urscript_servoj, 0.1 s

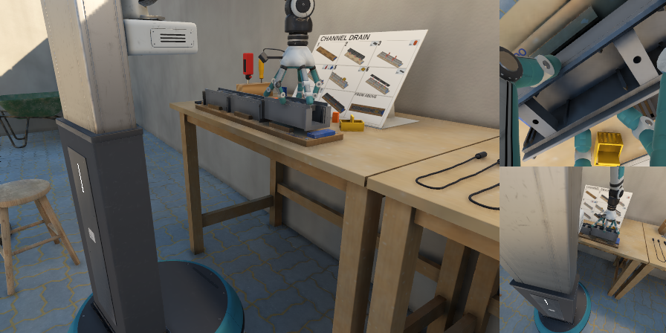R joints 38 31 123 -2 27 -25, 397 -262 955, -2 0 -100, 98 -20 -2, 70, tips 0 -44 146, 103 -33 138, 26 34 146, -25 35 146, -104 -34 137. Torso joints 804. Base. Camera -383 -900 1100, 64 69 -34, 73 -68 -1
servoj([0.6553, 0.5405, 2.1445, -0.0271, 0.4680, -0.4342])
rq_move(142)
set_thumb([0.000, -0.044, 0.146])
set_index([0.103, -0.033, 0.138])
set_middle([0.026, 0.034, 0.146])
set_ring([-0.025, 0.035, 0.146])
set_little([-0.104, -0.034, 0.137])
set_torso([0.804])
set_base([0.000, 0.000, 0.0000])

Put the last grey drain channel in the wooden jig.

servoj([0.6513, 0.5469, 2.1461, -0.0258, 0.4603, -0.4318])
rq_move(166)
set_thumb([0.000, -0.022, 0.138])
set_index([0.100, -0.032, 0.141])
set_middle([0.019, 0.018, 0.141])
set_ring([-0.020, 0.019, 0.141])
set_little([-0.100, -0.033, 0.140])
